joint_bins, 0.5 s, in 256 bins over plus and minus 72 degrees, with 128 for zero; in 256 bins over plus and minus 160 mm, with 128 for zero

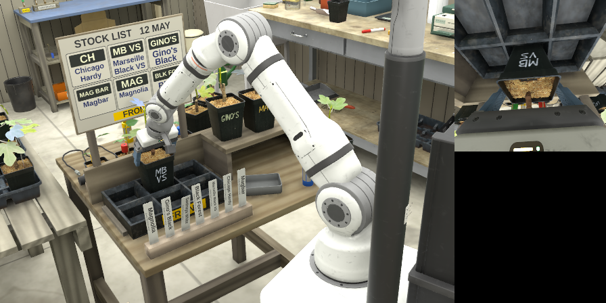R joints 3 36 96 -23 20 35, 733 -70 136, 47 -16 -87, 32 95 0, 99. Torso joints 481. Base. Camera -315 814 822, 58 -68 -45, -78 -62 -7

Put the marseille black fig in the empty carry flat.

128 130 128 126 125 131 255 128 128 128 128
